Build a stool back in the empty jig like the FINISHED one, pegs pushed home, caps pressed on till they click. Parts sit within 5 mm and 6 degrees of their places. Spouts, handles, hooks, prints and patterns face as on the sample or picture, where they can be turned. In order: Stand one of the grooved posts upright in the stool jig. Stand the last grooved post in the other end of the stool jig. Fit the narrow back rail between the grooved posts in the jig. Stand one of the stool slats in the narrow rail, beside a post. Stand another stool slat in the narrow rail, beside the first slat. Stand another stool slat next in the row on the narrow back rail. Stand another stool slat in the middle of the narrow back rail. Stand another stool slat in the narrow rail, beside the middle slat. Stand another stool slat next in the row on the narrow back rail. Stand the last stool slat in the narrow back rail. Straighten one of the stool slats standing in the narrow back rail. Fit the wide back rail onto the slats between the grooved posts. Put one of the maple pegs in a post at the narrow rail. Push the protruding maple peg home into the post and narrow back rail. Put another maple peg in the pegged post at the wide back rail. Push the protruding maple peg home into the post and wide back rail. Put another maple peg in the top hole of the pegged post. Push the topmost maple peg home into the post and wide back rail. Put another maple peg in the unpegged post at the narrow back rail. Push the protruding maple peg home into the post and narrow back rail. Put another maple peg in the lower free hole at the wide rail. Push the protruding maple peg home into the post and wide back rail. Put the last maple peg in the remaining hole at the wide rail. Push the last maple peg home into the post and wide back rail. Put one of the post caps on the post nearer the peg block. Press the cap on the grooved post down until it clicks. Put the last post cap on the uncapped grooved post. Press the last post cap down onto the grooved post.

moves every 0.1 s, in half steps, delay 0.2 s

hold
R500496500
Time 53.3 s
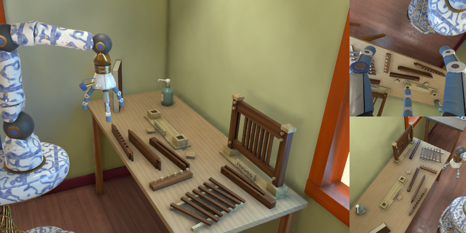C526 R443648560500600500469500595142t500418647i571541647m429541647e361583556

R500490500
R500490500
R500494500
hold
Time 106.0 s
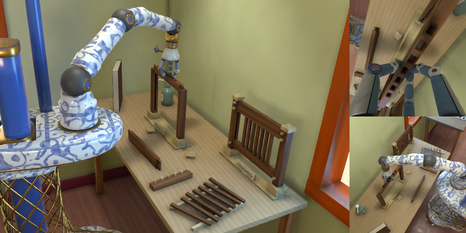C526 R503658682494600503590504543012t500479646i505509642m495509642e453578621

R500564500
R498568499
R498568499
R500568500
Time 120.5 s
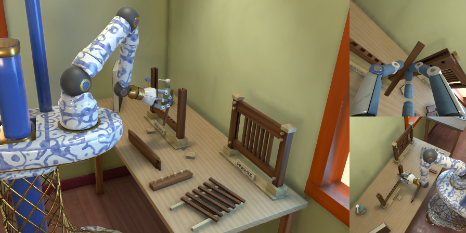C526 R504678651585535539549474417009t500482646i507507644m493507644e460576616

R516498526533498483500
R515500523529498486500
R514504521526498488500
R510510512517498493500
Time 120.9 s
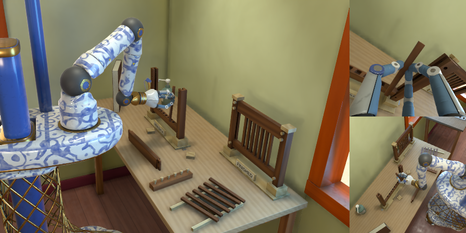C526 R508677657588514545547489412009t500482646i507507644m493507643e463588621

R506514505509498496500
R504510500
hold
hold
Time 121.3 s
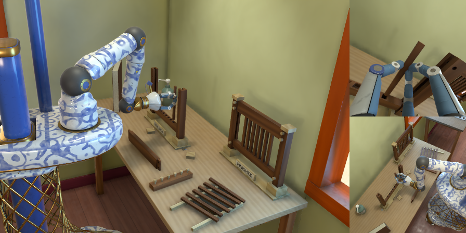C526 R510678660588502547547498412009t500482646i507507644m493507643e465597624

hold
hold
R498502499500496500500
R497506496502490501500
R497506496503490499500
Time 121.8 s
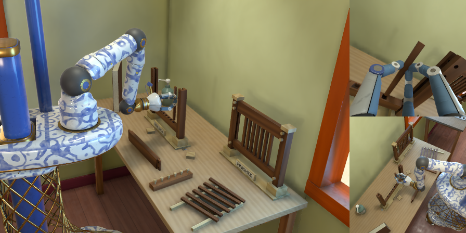C526 R511679660588501547548498412009t500482646i507507644m493507643e466598624

R499506497503490499500
R498506499
R501506498
R501508498
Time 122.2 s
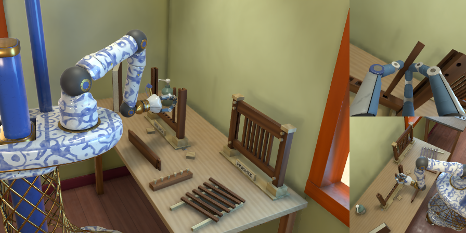C526 R510680660584500554554499416009t500482646i507507644m493507643e467599624

R500510500
R500510500
R500512500
R500514500
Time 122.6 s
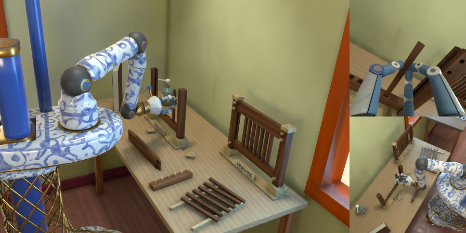C526 R510682660584500554554499416009t500482646i507507644m493507643e467601624

R500516500
hold
R500502500
hold
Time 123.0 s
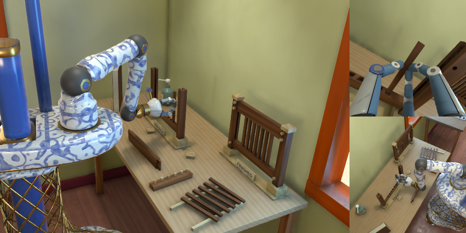C526 R510685660584500554554499416009t500482646i507507644m493507643e467604625

hold
Ri496495497m504495498
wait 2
Rt500504498i498497498m502497498
Rt500499500i500499500m500500499
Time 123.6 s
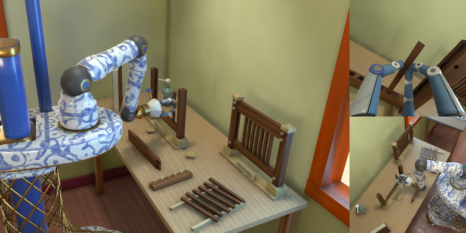C526 R510686660584500554554499416009t500482646i507507644m493507644e467605625

Ri501500500m499500500
Rt500499500i502501500m498501500
Rt500499500i502501500m498501500
Rt500498500i503502500m497502500
Rt500497499i503502500m497502500
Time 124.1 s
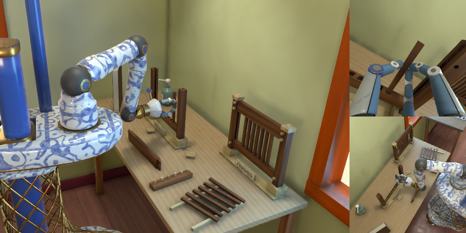C526 R510686660584500554554499416012t500480647i507508644m492508644e467605625

Ri504502501m496502501
Rt500500499i507502502m494501502
Rt500501500i507501502m494501502
Ri506501502m494501502
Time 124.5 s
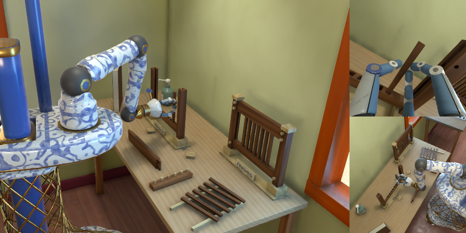C526 R510686660584500554554499416019t500477646i511510644m489510644e467605625

Ri504501501
hold
hold
R492500494i501500500
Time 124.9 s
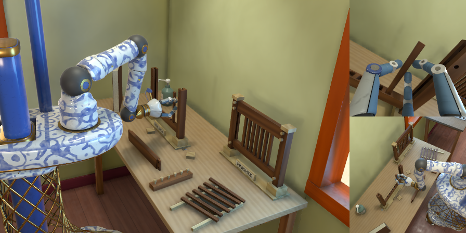C526 R510686660584500554554499416026t500478646i517511646m483511646e467605625

R481500488
R477498484497500501500
R476498481494500504500
R480496477485500508500e490468497
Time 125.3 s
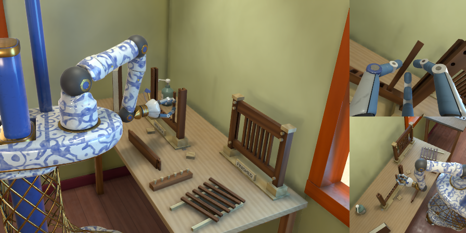C526 R507686658584501554554499416028t500478646i519511647m482511646e467605625

R485494472474502512500t500499500i501500500m498501500e486446493
R487492469469502513500
R488490470467500517500
R490490471467500517500
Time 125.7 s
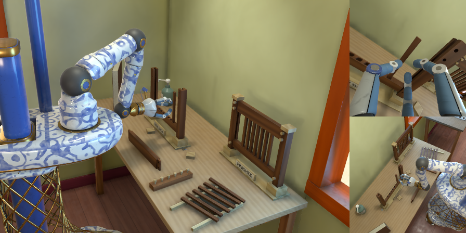C526 R503685653584514553554491416029t500478646i519511647m481511646e465598624

R490490471467500517500
R490492471466498519500
R493492470466496519500
R495490470466494519500
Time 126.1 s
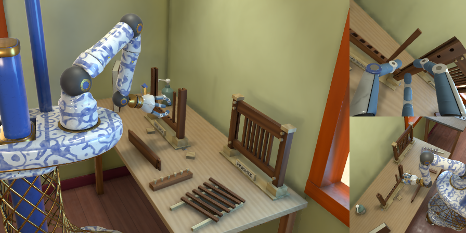C526 R501684646580537547557478421030t500477646i520511647m480512646e462582618

R495490470468494520500
R497494470468494520500
R502496470468492520500
R504498470470488521500
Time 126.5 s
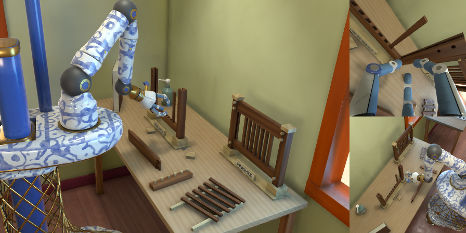C526 R499683639571559538564468430030t500477646i520511647m480512646e458566609

R507500468470488521500
R512504466470486521500
R517508466470484521500
R523512462471482519500
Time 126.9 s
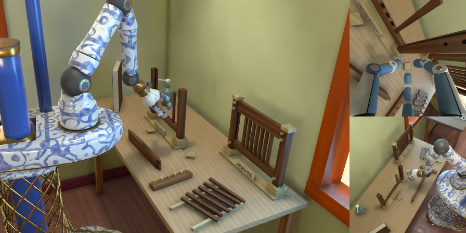C526 R500683632558576528575463445030t500477646i520511647m480512646e453557600

R527516460473480518500
R534520459476478517500
R544526457476476517500
R551532456479472516500
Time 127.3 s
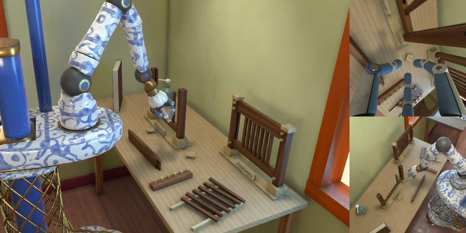C526 R505687624543588518587465464030t500477646i520511647m480512646e454555596

R556538454481470515500
R565542450482470513500
R570544450486468511500
R572546449487466512500
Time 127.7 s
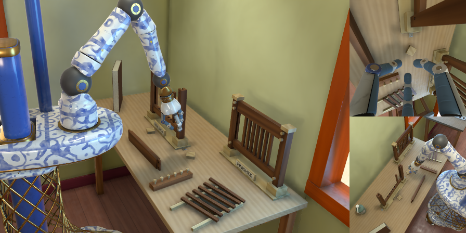C526 R516695613529595511595472489030t500477646i520511647m480512646e464560593

R571544446490466511500
R567542442490466511500
R563538440492466512500
R561534436495466511500
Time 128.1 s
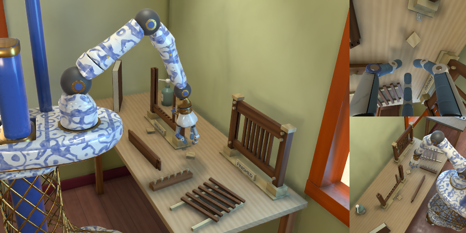C526 R529703603519598509597480513030t500477646i520511647m480512646e481571583

R556530432496464509500
R551526429497464510500
R547520427499464511500
R544518421499464511500
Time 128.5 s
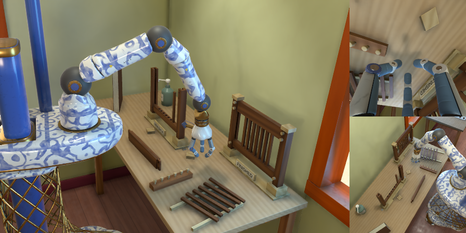C526 R544712586507600507590491543030t500477646i520511647m480512646e492582570

R540516419502464510500
R534518427503468508500
R529520438503472508500
R520522461502482505500
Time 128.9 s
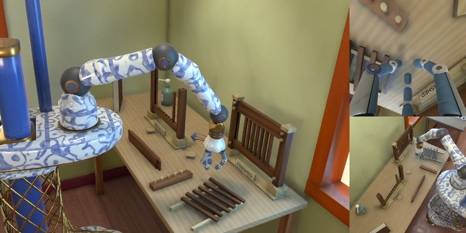C526 R552716569497600508576497565030t500477646i520511647m480512646e498594554

R509520482499492502500
R503512495
hold
hold
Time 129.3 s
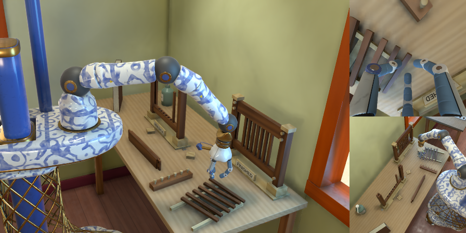C526 R555720562492599508567499574030t500477646i520511647m480512646e500604548

R500500500
hold
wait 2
R500508500
R500516500499500502500
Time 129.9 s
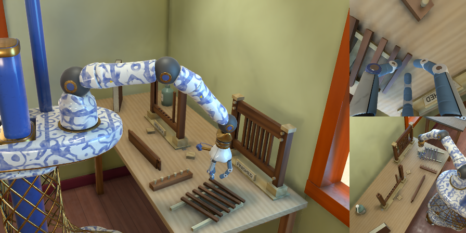C526 R556721562492599508568499574030t500477646i520511647m480512646e500604548

R500524500
R500526500497500501500
R500522500
R499518502
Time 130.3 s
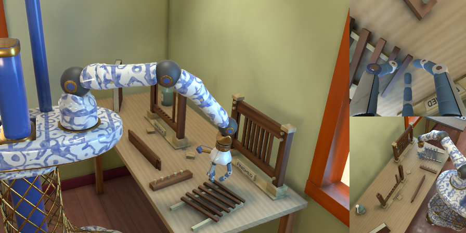C526 R556725562491599507568500574030t500477646i520511647m480512646e501608549

hold
R500502500
Rt500502500i498499500m502499500
Rt500504500i496498500m504498500
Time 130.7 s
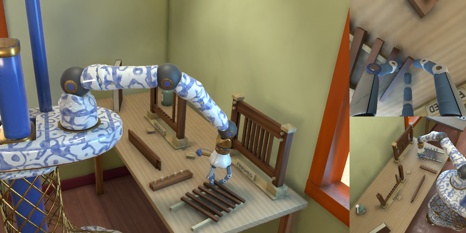C526 R556728562491599506568501574030t500477646i520511647m480512646e501611550

Ri496498500
Rt500504500i496498500m504498500
Rt500504500i496497500m504497500
Rt500499500i496497500
Ri495497500m504497500
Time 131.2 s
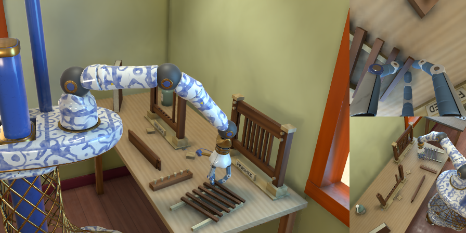C526 R556728562491599506568501574022t500481646i516510647m484510646e501611550

Ri495497500m499500500
Rt500504499i497498498m502498499
Rt500508498i494496496m506496497
Rt500511496i491494493m510494494
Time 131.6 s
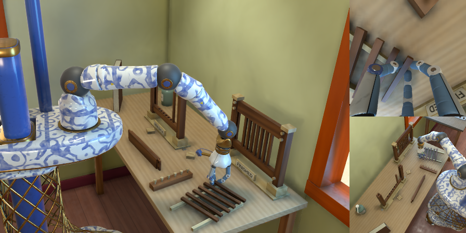C526 R556728562492599506568501574018t500479647i511507647m486508647e501611550

hold
Rt500510496i494493496m506494496
Ri498494498m502495499
Ri495494497m505495497
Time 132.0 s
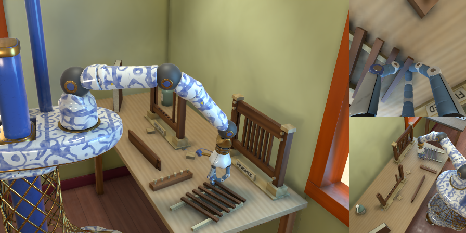C526 R556728562492599506568501574009t500482646i506507644m492507643e501611550

Rm505495497
hold
R500498500
R500486500
R500470500
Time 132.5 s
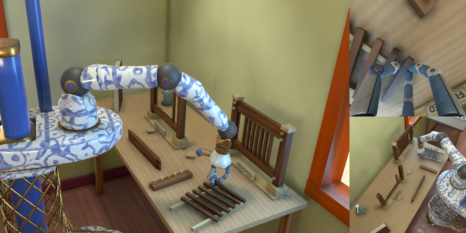C526 R556728562492599506568501574009t500482647i506507644m493507644e501611550

R497456501
R495448506500502496500
R485442521498508486500
R472438538496514476500
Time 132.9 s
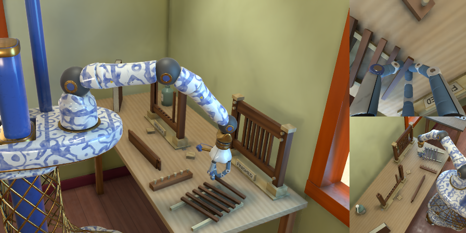C526 R555722562492599506568501574009t500482647i506507644m493507644e500606549

R465440547496518471500
R465446547498520472500
R463452548501520471500
R462456550501520471500
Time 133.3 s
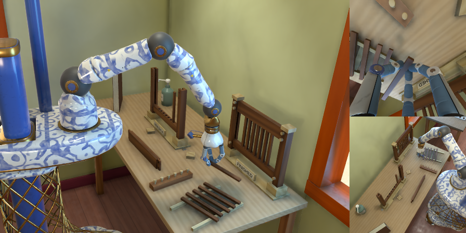C526 R550708570511599504575489566009t500482647i506507644m493507644e494585555

R458460553504522473500
R454464556510524476500
R452468556513524478500
R452470556517524479500
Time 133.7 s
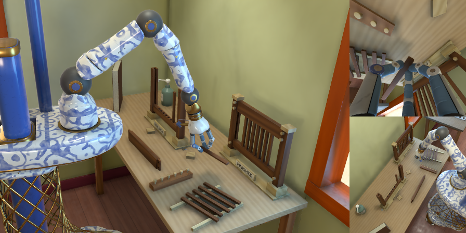C526 R543699580531595503579473555009t500482647i506507644m493507644e483570572

R452474556521524481500
R450476556522524482500
R449478557523522485500
R449480557524522487500
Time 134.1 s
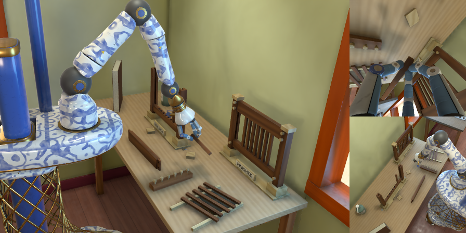C526 R532692595548587508582452532009t500482647i506507644m493507644e472562585

R448480555526522488500
R449482553528520489500
R451484554529520490500
R450484556529520492500
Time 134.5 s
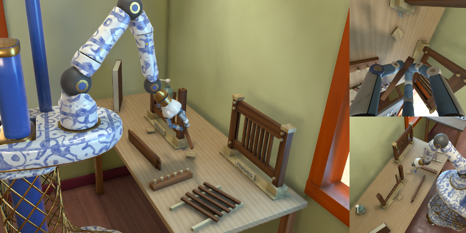C526 R521687607559580515580440507009t500482647i506507644m493507644e464559591

R448484555529518492500
R449486553530518493500
R451486554532516494500
R453486555532516494500
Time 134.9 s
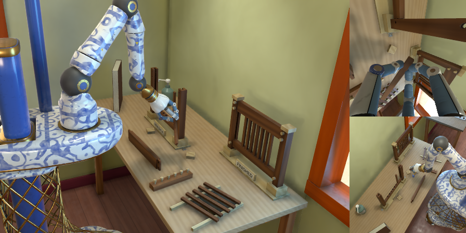C526 R510683620567571522575436482009t500482647i506507644m493507644e460558596

R455486554534516495500
R455486554533514496500
R458486553533512496500
R461486552534512495500
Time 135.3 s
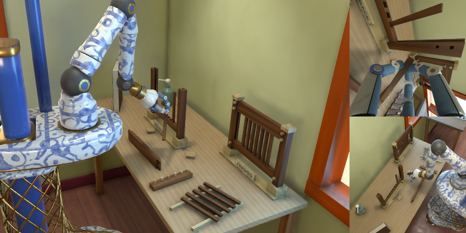C526 R500680632573561530568441457009t500482647i506507644m493507644e457560602

R465486552534512495500
R469486554534512495500
R472486551536510495500
R477486551537508494500
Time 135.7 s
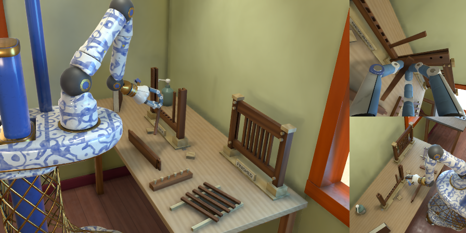C526 R492676644578550537561452437009t500482647i506507644m493507644e455564609

R485484548535506493500
R494484548535504493500
R507484544536504491500
R525484539535502488500
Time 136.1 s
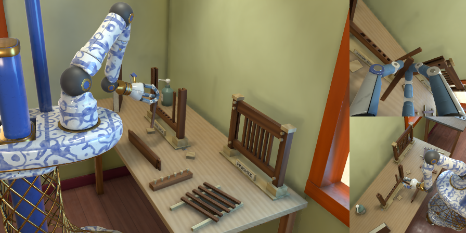C526 R488673655583536544555468422009t500482647i506507644m493507644e453571616

R545486536533500487500
R558488531532498485500
R558492527529498486500
R552496521526498488500
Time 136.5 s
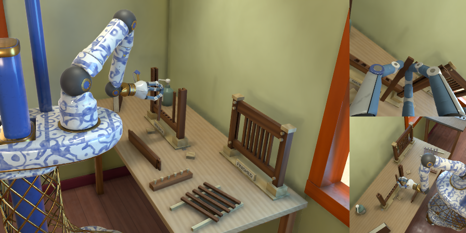C526 R495669664586516549551485415009t500482647i506507644m493507644e456579621

R534506512515498492500
R518514504507498495500
R508510502
hold
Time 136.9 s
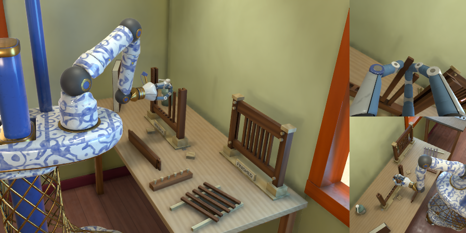C526 R505669668586501551551494414009t500482647i506507644m493507644e461587623

hold
hold
R500500500
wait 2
R501506498501496498500
R503512495501492498500
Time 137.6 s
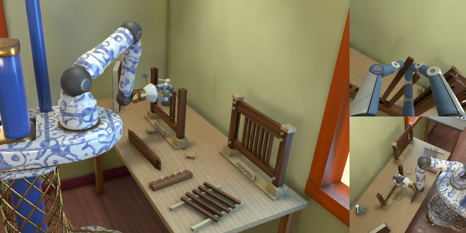C526 R505670668586500552552494414009t500482647i506507644m493507644e462590623

R502512496498492499500
R501508498
R500506500500500500500
R500508500
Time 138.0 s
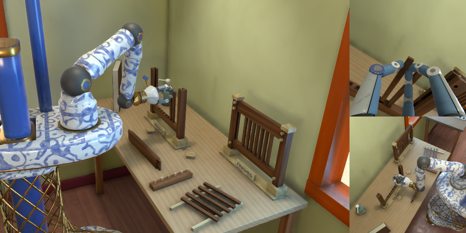C526 R506672668583500555555493417009t500482647i506507644m493507644e462591624

R500512500
R500514500
R500514500
R500514500
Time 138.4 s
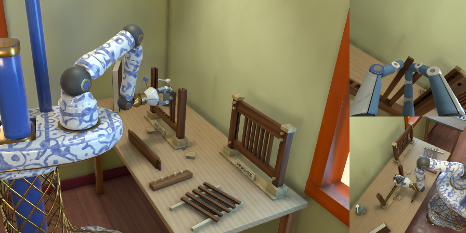C526 R506674668583500555555494417009t500482647i506507644m493507644e463593624

R500510500
hold
hold
hold
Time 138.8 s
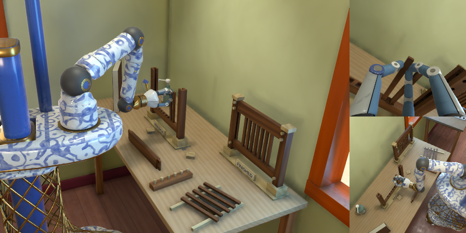C526 R506676668583500555555494417009t500482647i506507644m493507644e463596625

hold
Rt500507497i497495497m503497498
Rt500502499i499499499m501499499
Rt500499500i501500500m499500500
Rt500499500i501501500m498501500
Rt500498500i502501500m498501500
Rt500498500i502501500m497501500
Rt500496499i504502500m496502500
Rt500497500i505502501m495502501
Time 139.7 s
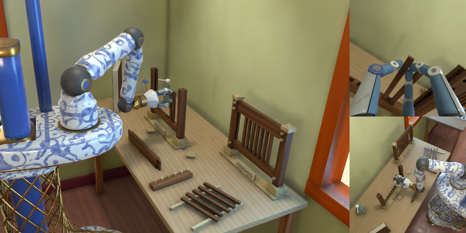C526 R506677668583500555555494417014t500479647i508508644m491508644e463596625

Rt500500499i507502502m494502502
Rt500501500i507502502m494501502
Ri506501502m495501502
Rm496501501
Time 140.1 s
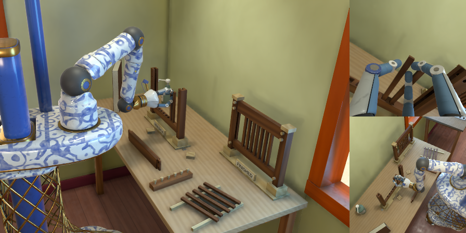C526 R506677668583500555555494417022t500477646i513510645m486510645e463596625

hold
Ri502500500
hold
R499500497
R490500493
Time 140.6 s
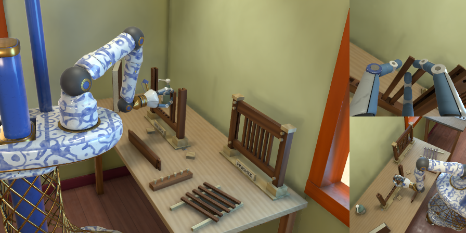C526 R506677668583500555555494417028t500477646i518511647m481511646e463596625

R481500488
R479500485
R478502476500502504500i501501500m499500500
R487508455502506514500
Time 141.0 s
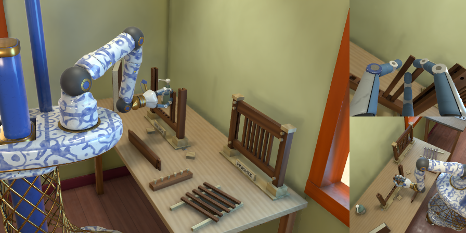C526 R503677666583500555555494417029t500477646i519511646m481511646e463596625

R495512435505510522500
R503516423506512528500
R510520418506514532500
R516520419506516532500
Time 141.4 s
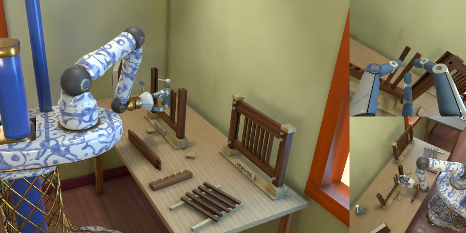C526 R500679657585507552552500415030t500477646i520512647m481511646e465595623

R520520419506516532500e534472454
R529520423506516532500
R538520423504516533500
R546520425505514534500
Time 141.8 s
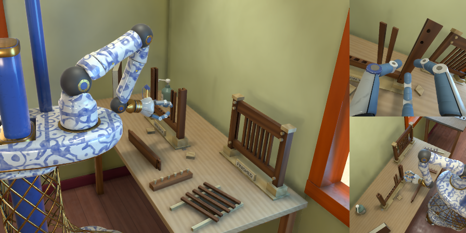C526 R503684639586525544541517410030t500477646i520512647m480511646e474590614

R550520427506514532500
R556520427506516532500
R561522427505516534500
R564522429504516533500
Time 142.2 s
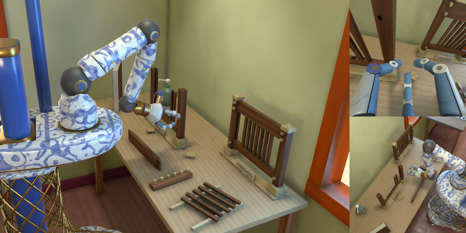C526 R511688624583542537527528408030t500477646i520512647m480511646e481582598

R569522429504516533500
R570520432504516533500e503472430
R572520431502518532500
R572522431502518532500
